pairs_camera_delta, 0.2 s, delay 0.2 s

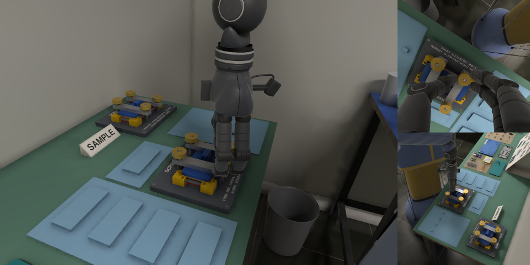R 48 49 494, -4 87 49, 12 49 -86, 29, tips 0 -26 177, 15 25 178, -15 25 178. Camera 1157, 4 -87 -50

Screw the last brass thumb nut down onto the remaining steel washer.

position x=-2 y=+0 z=-1 rotation rx=+2.0 ry=-39.1 rz=-22.0 grip=-1 thumb thumb_x=+0 thumb_y=+1 thumb_z=+0 index index_x=+0 index_y=+0 index_z=+0 middle middle_x=+0 middle_y=+1 middle_z=+0
